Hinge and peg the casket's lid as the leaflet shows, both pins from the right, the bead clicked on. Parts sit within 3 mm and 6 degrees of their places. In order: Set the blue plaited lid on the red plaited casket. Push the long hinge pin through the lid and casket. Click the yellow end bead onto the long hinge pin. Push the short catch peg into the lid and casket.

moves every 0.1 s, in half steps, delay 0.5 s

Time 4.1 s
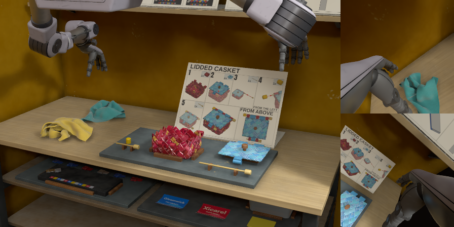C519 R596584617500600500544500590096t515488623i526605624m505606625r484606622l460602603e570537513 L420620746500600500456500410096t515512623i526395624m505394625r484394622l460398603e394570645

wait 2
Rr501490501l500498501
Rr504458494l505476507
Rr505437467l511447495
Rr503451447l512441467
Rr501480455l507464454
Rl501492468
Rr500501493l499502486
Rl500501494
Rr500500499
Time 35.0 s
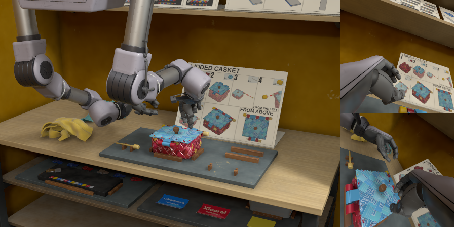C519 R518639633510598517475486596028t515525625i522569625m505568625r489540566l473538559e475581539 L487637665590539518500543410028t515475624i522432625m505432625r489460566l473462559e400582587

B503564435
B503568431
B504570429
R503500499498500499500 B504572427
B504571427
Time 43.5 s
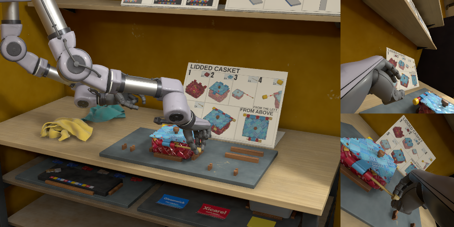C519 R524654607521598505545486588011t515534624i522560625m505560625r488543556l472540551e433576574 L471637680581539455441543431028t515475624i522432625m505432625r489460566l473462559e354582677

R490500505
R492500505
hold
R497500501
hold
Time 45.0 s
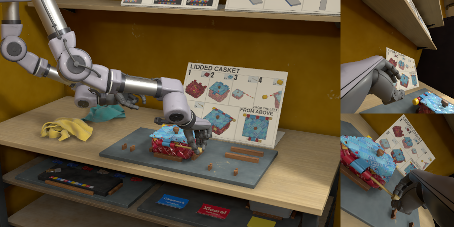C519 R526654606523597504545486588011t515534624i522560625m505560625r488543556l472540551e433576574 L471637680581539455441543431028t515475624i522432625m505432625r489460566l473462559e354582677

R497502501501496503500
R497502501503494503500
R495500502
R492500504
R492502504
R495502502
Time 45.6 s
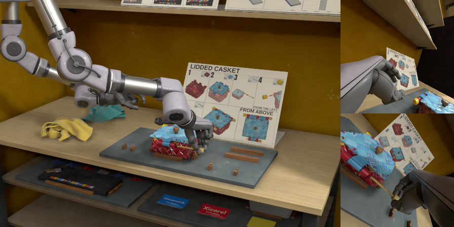C519 R526654606524597503546486588011t515534624i522560625m505560625r488543556l472540551e433576575 L471637680581539455441543431028t515475624i522432625m505432625r489460566l473462559e354582677

R497500503
R495500502
R492500504
R490500505
R490500505
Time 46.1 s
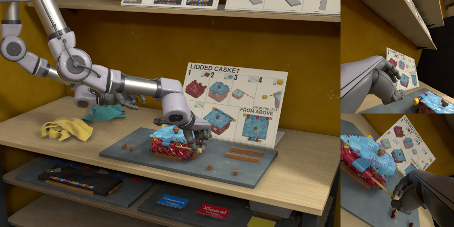C519 R525654606523597504544486588011t515534624i522560625m505560625r488543556l472540551e433576574 L471637680581539455441543431028t515475624i522432625m505432625r489460566l473462559e354582677

R490500505
R490500505
R490500505t501517494m500490495
R490500505
R492498505
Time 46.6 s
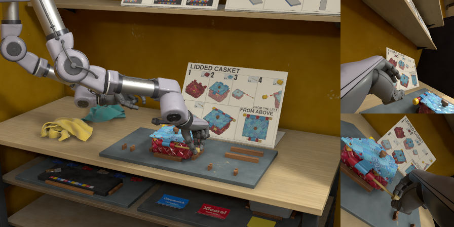C519 R523654608523597504544486588011t515534624i522560625m505560625r488543556l472540551e430577574 L471637680581539455441543431028t515475624i522432625m505432625r489460566l473462559e354582677

hold
hold
hold
hold
hold
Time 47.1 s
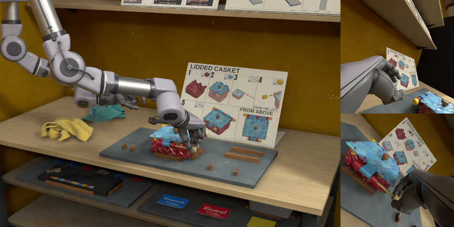C519 R521654609523597504544486588011t514534624i522560625m505560625r488543556l472540551e428578574 L471637680581539455441543431028t515475624i522432625m505432625r489460566l473462559e354582677

hold
hold
hold
hold
hold
hold
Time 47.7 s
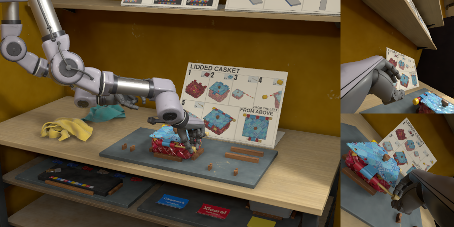C519 R520654609523597504544486588011t514534624i522560625m505560625r488543556l472540551e427578574 L471637680581539455441543431028t515475624i522432625m505432625r489460566l473462559e354582677

hold
hold
R515500493
R529500485
R534500483498504499500
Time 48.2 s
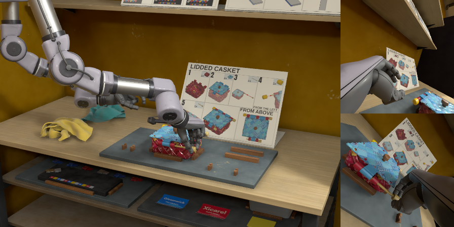C519 R520654609523597504544486588011t514534624i522560625m505560625r488543556l472540551e427578574 L471637680581539455441543431028t515475624i522432625m505432625r489460566l473462559e354582677

R526500486496506499500
R513500494498506499500
hold
hold
hold
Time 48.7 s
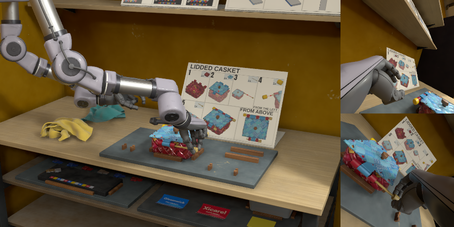C519 R524654607523597504545486588011t514534624i522560625m505560625r488543556l472540551e432576574 L471637680581539455441543431028t515475624i522432625m505432625r489460566l473462559e354582677

hold
R497500501
R495502502502498501500
R493502502
R495500502
R495500502
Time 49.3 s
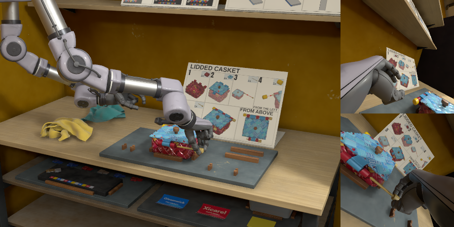C519 R527654606523597502547486587011t514534624i522560625m505560625r488543556l472540551e433576575 L471637680581539455441543431028t515475624i522432625m505432625r489460566l473462559e354582677

R495500502
R495500502
R495500502
R494500504
R492500504
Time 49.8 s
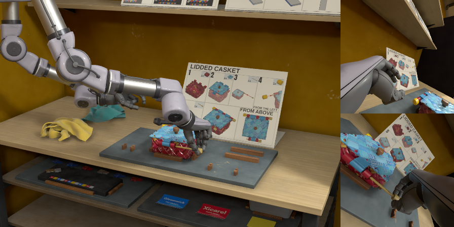C519 R525654606523597503547486587011t514534624i522560625m505560625r488543556l472540551e432576575 L471637680581539455441543431028t515475624i522432625m505432625r489460566l473462559e354582677

R490500505
R490500505
R490500505
R490500505
R489500507
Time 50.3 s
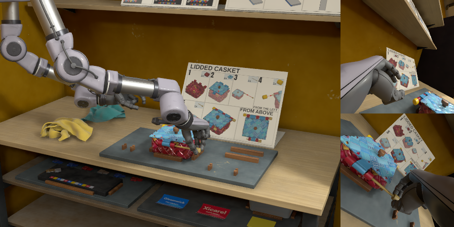C519 R524654607523597503547486587011t514534624i522560625m505560625r488543556l472540551e431577575 L471637680581539455441543431028t515475624i522432625m505432625r489460566l473462559e354582677

R490500505
hold
R497500501
hold
hold
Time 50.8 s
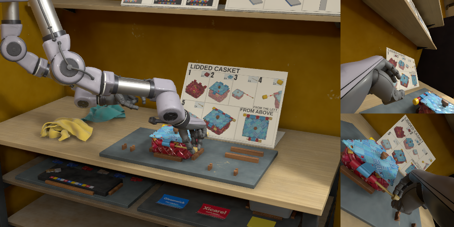C519 R521654608523597503547486587011t514534624i522560625m505560625r488543556l472540551e427578574 L471637680581539455441543431028t515475624i522432625m505432625r489460566l473462559e354582677

R500502500501500503500t502514495i500494498m500492496
Rt501505499i500498500m500497499
R503502499502500505500t500499500i500501500m500501500
R501502498502500505500
R503504499502500505500i500501500m500501500
Rt500500499i500501500
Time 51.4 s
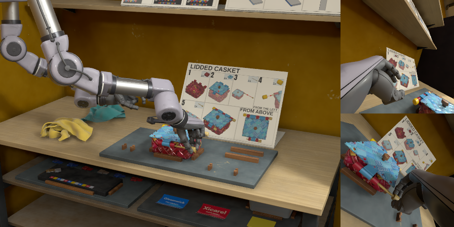C519 R520654609523597503547486587011t514534624i522560625m505560625r488543556l472540551e426578574 L471637680581539455441543431028t515475624i522432625m505432625r489460566l473462559e354582677

R502502501503500503500t500497500i500503500m500503500
R503502499t500492500i501507500m500508500r500499503l500499502
R512502491498508499500t500490500i501510500m500510499r500499505l501498505
R523502483496518494500t500489500i501512500m500511500r500499505l501498506
R523504478499526497500r500499506l500499505
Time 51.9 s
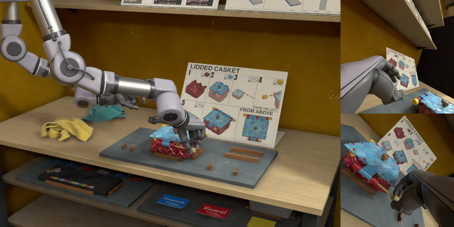C519 R520655609519598505547486587015t514532624i522562625m505562625r488543556l472540551e429577575 L471637680581539455441543431028t515475624i522432625m505432625r489460566l473462559e354582677

R514506473503530503500i500504500r500499505l500500504
R499506472504532506500t501498500r500499504
R489506473504532506500
R483504483504528506500
R484502490505524504500
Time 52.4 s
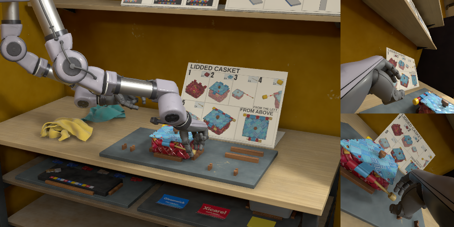C519 R523655606520598503554486583039t514520624i523575625m505574625r488542561l473538556e430577575 L471637680581539455441543431028t515475624i522432625m505432625r489460566l473462559e354582677

hold
R496502499500506500500
hold
hold
R498500499
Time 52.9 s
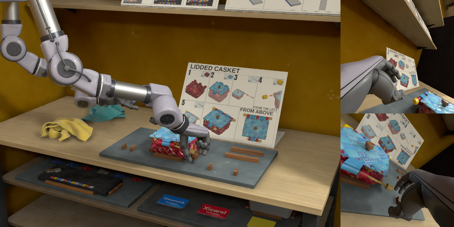C519 R522657600516599503575486565044t515518624i523577625m505576625r489540566l473538559e424579574 L471637680580539455441543432028t515475624i522432625m505432625r489460566l473462559e354582677

R495500502
R492502504499498502500
R490502505
R490498505500500500500
R488496504
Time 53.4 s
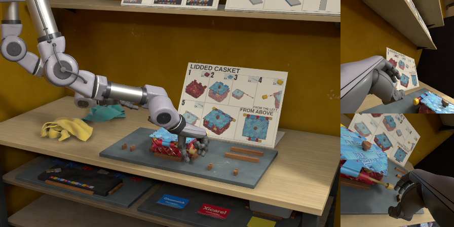C519 R521657600515599502578486561044t515517624i523577625m505576625r489540566l473538559e423579574 L471637680581539455441543431028t515475624i522432625m505432625r489460566l473462559e354582677

R490496505
R492496505
R491496507
R487498506
R488498504
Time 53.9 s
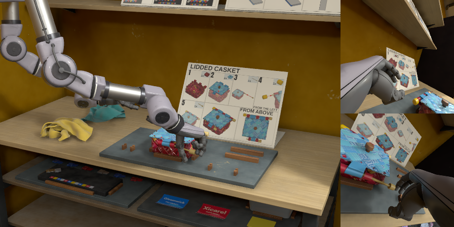C519 R519657601515599502577487562044t515517624i523577625m505576625r489540566l473538559e420580574 L471637680581539455441543431028t515475624i522432625m505432625r489460566l473462559e354582677

R490496505
R492496505
R490498505
R490496505
R488494504
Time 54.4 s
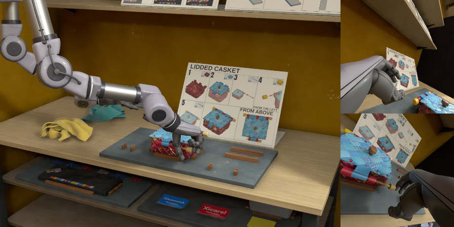C519 R516656602515599502578487562044t515517624i523577625m505576625r489540566l473538559e417580574 L471637680581539455441543431028t515475624i522432625m505432625r489460566l473462559e354582677

R490494503
R490496503
R489498502
R488500504
R490500505
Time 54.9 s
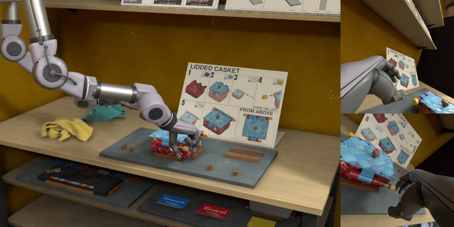C519 R514655603515599502578487562044t515517624i523577625m505576625r489540566l473538559e415581574 L471637680581539455441543431028t515475624i522432625m505432625r489460566l473462559e354582677

R490498505
R490500505
R488500504
R490500505
R490498505
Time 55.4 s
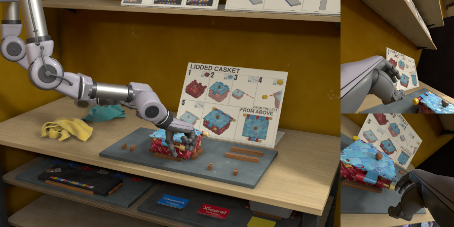C519 R511654604515599502578487562044t515517624i523577625m505576625r489540566l473538559e411581574 L471637680581539455441543431028t515475624i522432625m505432625r489460566l473462559e354582677

R492500505
R494500504
hold
hold
hold
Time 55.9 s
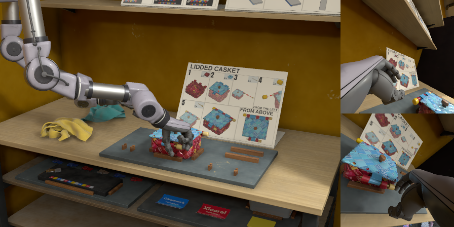C519 R508654606515599502578487562044t515517624i523577625m505576625r489540566l473538559e408582574 L471637680581539455441543431028t515475624i522432625m505432625r489460566l473462559e354582677

hold
hold
R497500501
hold
hold
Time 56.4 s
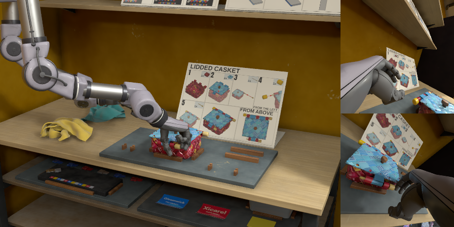C519 R507654606515599502578487562044t515517624i523577625m505576625r489540566l473538559e408582574 L471637680581539455441543431028t515475624i522432625m505432625r489460566l473462559e354582677

hold
hold
R504492482
R510480467
R513452464
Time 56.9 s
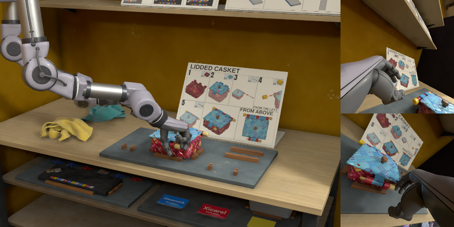C519 R507654606515599502578487562044t515517624i523577625m505576625r489540566l473538559e407582574 L471637680581539455441543431028t515475624i522432625m505432625r489460566l473462559e354582677

R511430476
R511420483
R509428482
R509440486
R505458491
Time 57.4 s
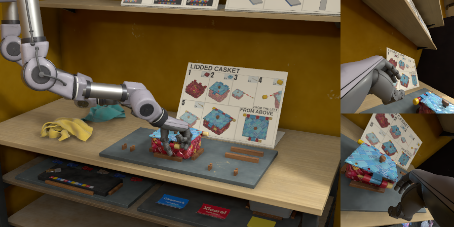C519 R508651602515599502578487562044t515517624i523577625m505576625r489540566l473538559e408581569 L471637680581539455441543431028t515475624i522432625m505432625r489460566l473462559e354582677

R501478496
R501492498
hold
hold
hold
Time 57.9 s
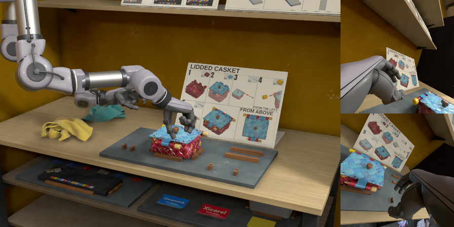C519 R510633598515599502578487562044t515517624i523577625m505576625r489540566l473538559e408578559 L471637680580539455441543432028t515475624i522432625m505432625r489460566l473462559e354582677

hold
hold
hold
hold
hold
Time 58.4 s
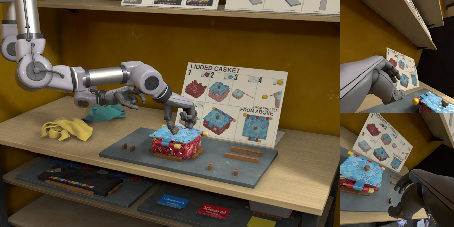C519 R511631597515599502578487562044t515517624i523577625m505576625r489540566l473538559e408577559 L471637680581539455441543431028t515475624i522432625m505432625r489460566l473462559e354582677

hold
hold
hold
hold
hold
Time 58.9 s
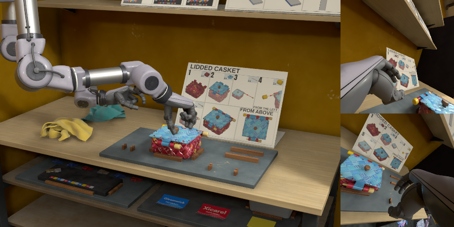C519 R511631597515599502578487562044t515517624i523577625m505576625r489540566l473538559e408577559 L471637680581539455441543431028t515475624i522432625m505432625r489460566l473462559e354582677

done
